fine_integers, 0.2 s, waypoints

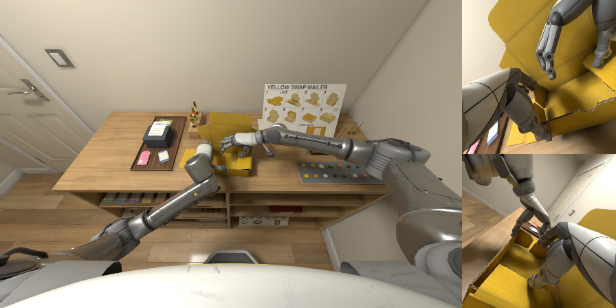R 583 -7 87, 5 40 -91, 12 91 40, 76, tips 11 6 134, 25 98 136, 7 99 135, -12 99 132. L 569 101 63, 27 2 -96, -96 -5 -27, 102, tips 9 6 133, 25 -111 135, 7 -112 135, -12 -111 131. Base. Head 0 52. Camera 127 -2 667, 62 0 -79, 0 -100 0
58336,-689,8681,1976,30431,6430,7589,1131,643,13444,2470,9847,13560,663,9856,13532,-1161,9934,13163,56935,10139,6284,-21268,20153,-2704,10164,934,631,13325,2486,-11061,13540,651,-11245,13502,-1167,-11146,13126,0,0,0,0,9067

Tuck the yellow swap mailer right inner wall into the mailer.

58326,-1350,6088,1996,30842,4484,7700,1157,487,13447,2464,9822,13555,659,9916,13535,-1158,9972,13162,56852,10272,5235,-21565,20412,-2278,8647,902,518,13346,2476,-11034,13580,645,-9814,13712,-1118,-11130,13131,-9,10,-3,1,9062
